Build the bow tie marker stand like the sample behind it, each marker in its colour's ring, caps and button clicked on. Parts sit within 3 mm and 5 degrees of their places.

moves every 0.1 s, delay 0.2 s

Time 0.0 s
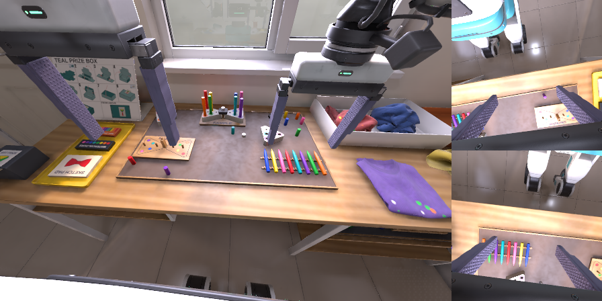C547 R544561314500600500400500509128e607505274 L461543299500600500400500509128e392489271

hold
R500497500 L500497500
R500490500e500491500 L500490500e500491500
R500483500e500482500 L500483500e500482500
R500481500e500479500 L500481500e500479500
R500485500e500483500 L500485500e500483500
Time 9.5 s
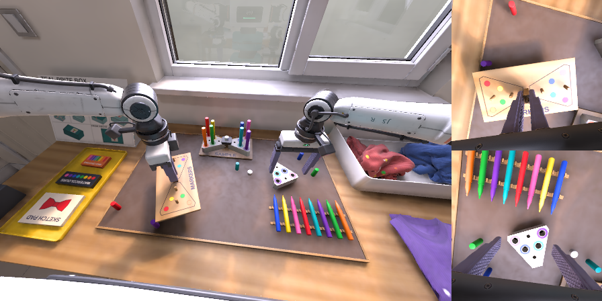C547 R558615332500600500400500504111e609532280 L458606319500600499475501597012e392519290

L513493497500518500500e510497506
L513493498501517500500e510498506
L514492498501517500500e510497506
L514492498500517499500e511498506
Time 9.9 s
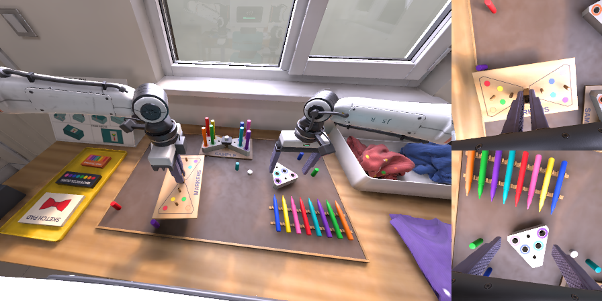C547 R557615332500600500400500504111e609532280 L464606319500600500503500600012e396519293

L513493498500518500500e511498506
L513493498501518500500e512498506
L513493497501518500500e511496505
L514492497500517499500e511498505
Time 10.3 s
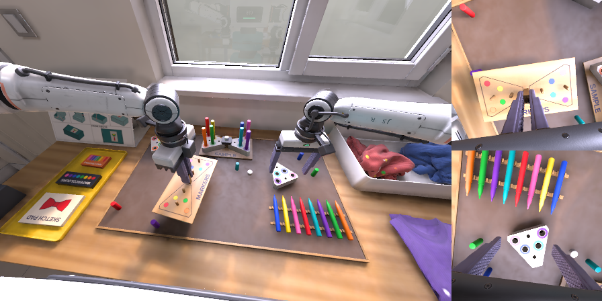C547 R557615332500600500400500504111e609532280 L470606318500600500530500595012e401519296

L513493498500517500500e511499505
L513493498500517500500e511498505
L513493498501518500500e512498505
L514493497501518499500e510498504
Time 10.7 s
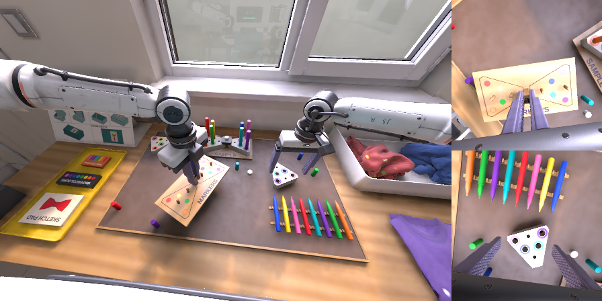C547 R558615332500600500400500504111e609532280 L475606317499600500555501584012e405519299

L514494498500518499500e511498504
L514494498500517500500e513499505
L513494498501517500500e513501505
L513494497501518499500e510499503
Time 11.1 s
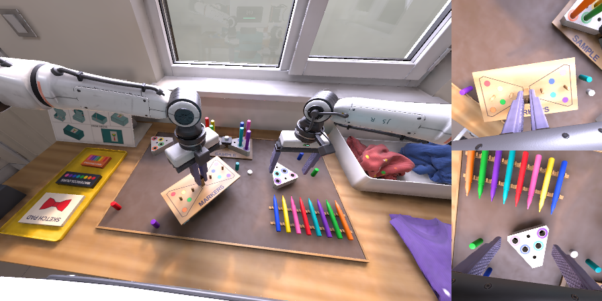C547 R557616332500600500400500504111e609532280 L481606316500600500576500565012e410520301

L513495497500518499500e510499503
L513495498500517500500e513500504
L513495498500517500500e513500504
L513496498501518500500e513501504
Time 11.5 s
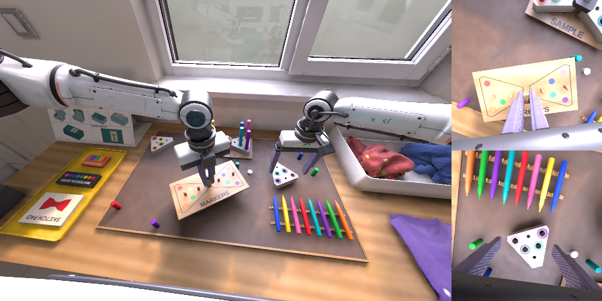C547 R557615332500600500400500504111e609532280 L487607315500600500591500541012e415521303

L513497497501518499500e512500503
L513499498500517499500e512501503
L513502498500517500500e514505504
L513505498500515500500e514506504
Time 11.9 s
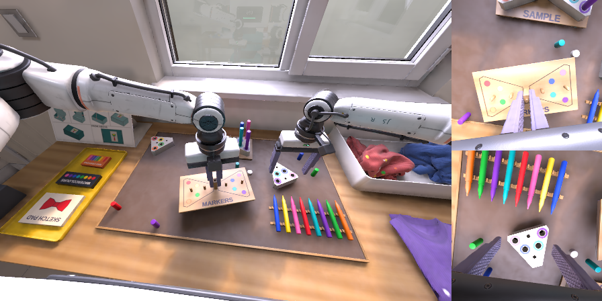C547 R557616332500600500400500504111e609532280 L492608315500600501599500514012e420522305

L510510498500511499500e511507503
L506512498500506499500e508507502
L502506499e505503501
Le502499500
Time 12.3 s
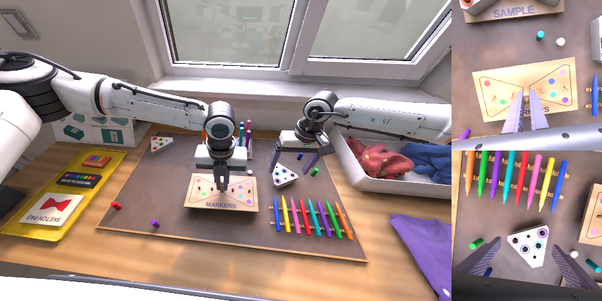C547 R557616332500600500400500504111e609532280 L498614314500600500600500492012e425526307

L500492500501500500500
hold
hold
hold
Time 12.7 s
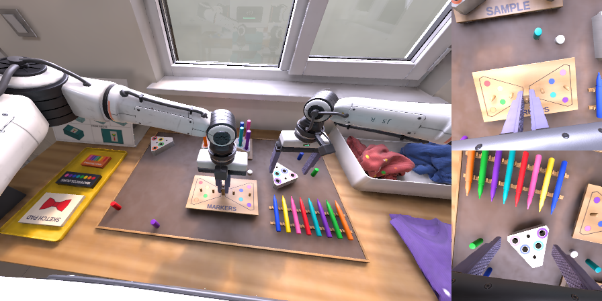C547 R557615332500600500400500504111e609532280 L498617314500600500599500490012e427527307

hold
L500492499
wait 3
L501496499
L501500499
L500501499
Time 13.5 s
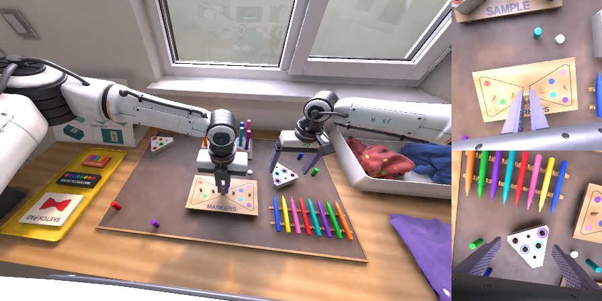C547 R557615332500600500400500504111e609532280 L498617314500600500599500490012e426527307

L500498500
L501495499
L501494499
L500493499
